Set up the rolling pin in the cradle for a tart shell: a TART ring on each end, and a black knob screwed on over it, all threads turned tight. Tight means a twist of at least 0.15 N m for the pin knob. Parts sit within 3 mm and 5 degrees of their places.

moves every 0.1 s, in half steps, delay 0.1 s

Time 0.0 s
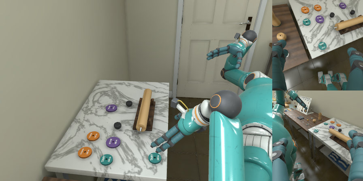C531 R599600485426530440436494576126t500425646i512574647m488574647e642650552 L522616382451574545555487582126t500575645i512426647m488426647e544623300

hold
R502494500e520494499 L500494500
R503480497500500502500e549480497 L502480500500500502500e489488507
R503464497e564462494 L504462499e486476509
R504450499500500502500e564448492 L504448499500500502500e490462509
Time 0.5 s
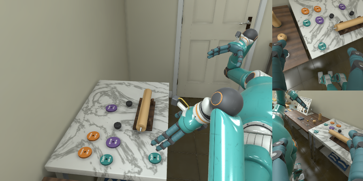C531 R600597484426529440436493576126t500425646i512574647m488574647e647648552 L522613382450574545555487582126t500575645i512426647m488426647e543622301

R504442499500500502500e557438491 L503442497500500502500e495452505
R504450499e545446490 L503450497e502454502
R502462498e532462489 L502462500e507462496
R500464498500500502500e530462487 L500464500502500500500e509462496
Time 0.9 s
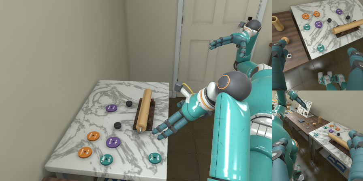C531 R601586484426529440436492576126t500425646i512574647m488574647e659636551 L523602381449573545556487582126t500575645i512426647m488426647e542612302

R500464500e532462487 L500462502e511462495
R500466502e533462484 L500466502e513462495
R498468502500500498500e537460483 L498468500e515460493
R493476504499500496500e541466480 L497478503498500498500e517464492
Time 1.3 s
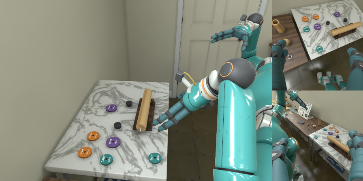C531 R601578484425529440435491576126t500425646i512574647m488574647e666628548 L523594381449573546555487582126t500575645i512426647m488426647e544604301

R489492505497502497500e539480481 L493496504497500497500e513478495
R491504504497502497500e524494488 L493506504e506494499
hold
L500498500500500500500
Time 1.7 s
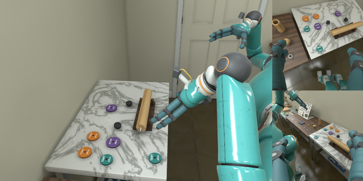C531 R599577485426530439435495576126t500425646i512574647m488574647e673623544 L521593382451575545555487582126t500575645i512426647m488426647e547599300

hold
hold
E494512
E482539
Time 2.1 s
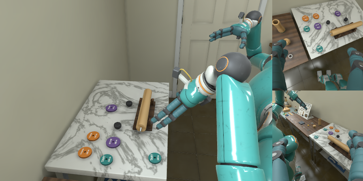C531 R599577485426530440436494576126t500425646i512574647m488574647e673623544 L521593382451575545555487582126t500575645i512426647m488426647e546599300

E467572
E454599
E449610
E453601
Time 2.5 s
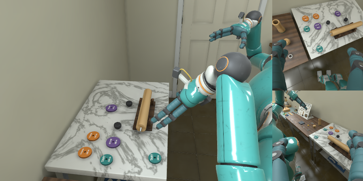C531 R599577485426530440436494576126t500425646i512574647m488574647e673623544 L521593382451575545555487582126t500575645i512426647m488426647e546599300

E467572
hold
hold
hold
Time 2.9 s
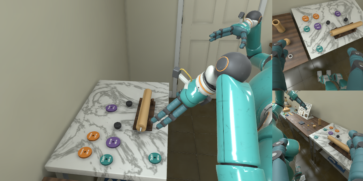C531 R599577485426530440436494576126t500425646i512574647m488574647e673623544 L521593382451575545555487582126t500575645i512426647m488426647e546599300

hold
hold
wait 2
B504501505
B514504518
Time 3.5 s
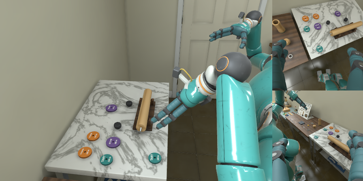C531 R599577485426530440436494576126t500425646i512574647m488574647e673623544 L522593381451575545555487583126t500575645i512426647m488426647e546599300

B526509534
B538513549
B547517560
B551519567
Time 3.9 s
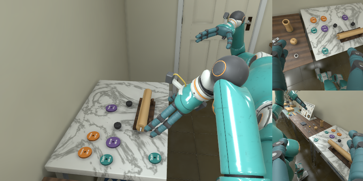C531 R579577483433530432427494569126t500425646i512574647m488574647e651623549 L513592371446574539545487588126t500575645i512426647m488426647e547599294

B550518566
B547517562
B540514553
B529510538
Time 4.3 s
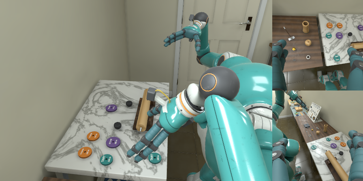C531 R543577474448530420415494553126t500425646i512574647m488574647e600623553 L500593352439575528527487595126t500575645i512426647m488426647e549599283

B516506521
hold
hold
hold
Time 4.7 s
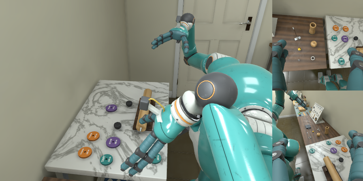C531 R533577470452530417413494548126t500425646i512574647m488574647e581623552 L497593346438575524522487597126t500575645i512426647m488426647e550599278

hold
hold
hold
hold
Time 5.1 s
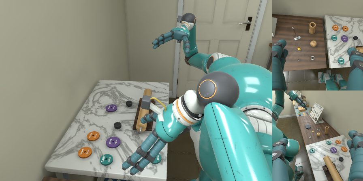C531 R534577470452530417413494549126t500425646i512574647m488574647e582623552 L498593346438575524522487597126t500575645i512426647m488426647e550599278

hold
hold
hold
R487506496503494506500t500507500i500493500m500493500 L492508501509494495500t500492500i500508500m500508500
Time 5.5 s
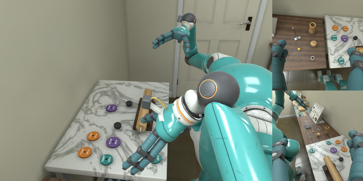C531 R534577470452530417413494548126t500425646i512574647m488574647e582623552 L498593346438575524522487597126t500575645i512426647m488426647e550599278

R472514488508488513500t500512500i500488500m500488500 L482518501523484489500t500488500i500512500m500512500
R450526477513478522500t500511500i500489500m500489500 L464532501539472476500t500489500i500511500m500511500
R434538465519468530500t500509499i500490499m500490499 L452546503552462466500t500491500i500511500m500511500
R430546450523462535500t500507500i500489500m500489500 L445558508559454459500t500493500i500511500m500511500
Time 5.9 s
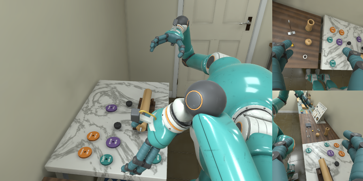C531 R527581467459531414409480536107t500437646i512561647m488561647e577624551 L493598347443576531505465594107t500563646i512438647m488438647e550603278

R436550439525460535500t500506500i500489500m500489500 L444562514560452455500t500494500i500511500m500511500
R447550429525460535500t500506500i500488500m500488500e407508459 L447566522557452451500t500494500i500511500m500511500
R456552422525460535500t500507500i500489500m500489500 L450572530553452448500t500494500i500511500m500511500
R466554418527458534500t500507500i500490500m500490500 L452574544546456445500t500493500i500511500m500511500
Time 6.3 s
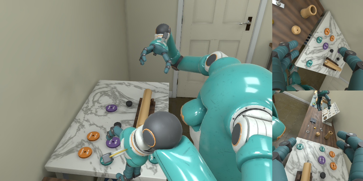C531 R514592453478538410411454502085t500445646i512548647m488548647e559626544 L481612351456577546457437565086t500555646i512452647m488452647e549609279

R474556419527458534500t500508500i500495500m500495500 L456572557540460445500t500492500i500504500m500504500e456512519
R482560420525458533500t500509500i500496500m500496500 L464566568531464447500t500491500i500504500m500504500e440520529
R488560419525458533500t500509500 L471562577523468448500t500491500e429528539
R496560420527456534500t500503500i500494500m500494500 L476556586515470451500t500500499i500504500m500504500e423530550
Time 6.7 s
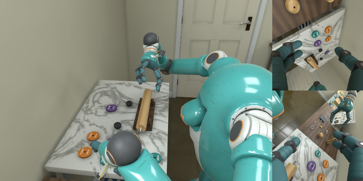C531 R510605435495552415431437465068t500455646i512540647m488540647e540627532 L473627363473578557419450530069t500545646i512459647m488459647e541612283

R501566423529454534500t500501500i500499500m500499500 L481556590511472452500t500491499i500510499m500510499
R506570428529452534500t500505499i500496499m500496499 L485554591505472451500t500498500i500502500m500502500
R510574434529450534500t500502500i500502500m500502500 L489558591501468449500t500488499i500506499m500506499
R513578439529448534500i500502500m500502500 L493560588492462449500t500501500i500495500m500495500
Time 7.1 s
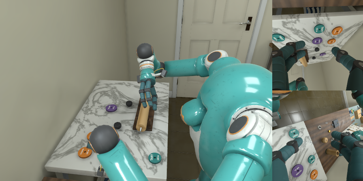C531 R511620419508570429466435432060t500460645i512537646m488537646e527625517 L469640383490581558402482507057t500539646i512465647m488465647e524619295

R516580445532444536500 L497562587486456449500
R516586455536442535500 L500562583477450451500
R515588465538440535500 L499562575467446456500
R513590476540436535500 L495556561458442466500
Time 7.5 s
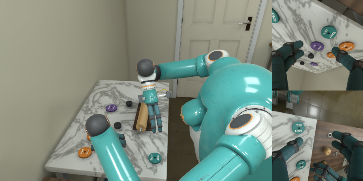C531 R514638408514588454515452414062t500459646i512539647m488539647e518622502 L469654401504589546405518473061t500540645i512461646m488461646e509623313

R508590487539434533500 L489546546452438475500e452492600
R502584500539436531500 L478532528452438489500
R497576509538442527500e485472452 L472520512453444499500
R495556509529458518500e485462466 L476510502464458503500
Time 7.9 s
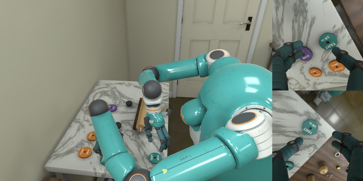C531 R515657407506599487563486424062t500459646i512539647m488539647e513618488 L465663408504599515430513430062t500540645i512461646m488461646e499621334

R497536507520472511500e491470477 L484504498477474506500
R498516502 L491502497488488504500
R500504500502496502500
L500502500
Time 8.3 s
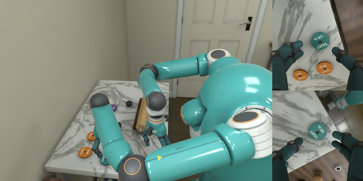C531 R515664409500600500577500436062t500459646i512539647m488539647e511613483 L462664408500600500443500418062t500540645i512461646m488461646e496617342

L500500500500500500500
L500502500
R500508500 L498510498
R498522500 L495524497
R498538500 L493540495
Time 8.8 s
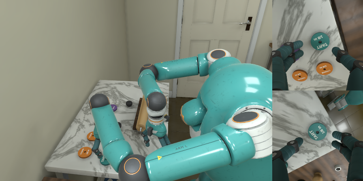C531 R515665409500600500577500436062t500459646i512539647m488539647e511613483 L462665408500600500443500418062t500540645i512461646m488461646e496618342

R496548501 L493550495
R496546499 L493546495
R498536500 L496534499502500500500
R500524500 L500522500
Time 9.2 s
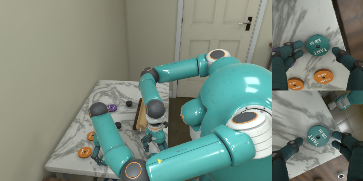C531 R514674409500600500577500436062t500459646i512539647m488539647e512618483 L460674406500600500443500418062t500540645i512461646m488461646e497622342

R500514500 L500514500
hold
hold
hold
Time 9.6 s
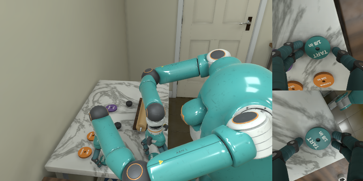C531 R514677409500600499577499436062t500459646i512538646m488538646e513620483 L460677406500600500443500418062t500540645i512461646m488461646e497623342

R498506500t500504499i500496500m500496500 L500506500t500496500i500504500m500504500
Rt500512499i500490500m500490500 Lt500489500i500511500m500511500
R498504500t500504499i500497500m500497500 Lt500496500i500503500m500503500
Rt500507499i500494499m500494499 Lt500492499i500505499m500505499
Rt500508499i500491499m500492499 L500506500t500488498i500507499m500506499
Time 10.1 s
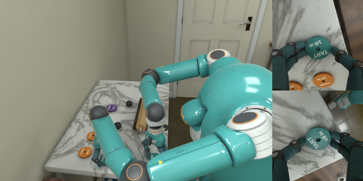C531 R514677408501600499577499436052t500465645i512535646m488535646e513620483 L460677406500600500443500418054t500537645i512466646m488467646e497623342

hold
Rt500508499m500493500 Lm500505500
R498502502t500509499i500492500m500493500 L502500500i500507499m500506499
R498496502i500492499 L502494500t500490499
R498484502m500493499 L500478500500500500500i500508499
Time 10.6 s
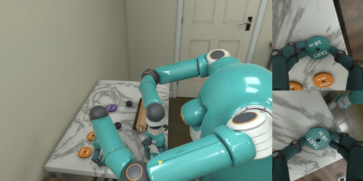C531 R514677408501600499577499436049t500467645i512533646m488533646e513620483 L460677406500600500443500418050t500535645i512467646m488468646e497623342

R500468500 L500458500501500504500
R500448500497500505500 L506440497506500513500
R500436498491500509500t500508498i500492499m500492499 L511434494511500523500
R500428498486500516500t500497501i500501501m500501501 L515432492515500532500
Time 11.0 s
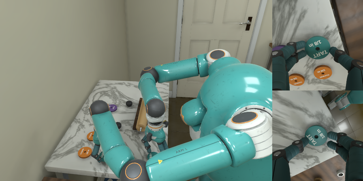C531 R514670409499600499577500436036t500474644i512527645m488527646e512616484 L461669406496600502443499418049t500534645i512467646m488468646e497620339

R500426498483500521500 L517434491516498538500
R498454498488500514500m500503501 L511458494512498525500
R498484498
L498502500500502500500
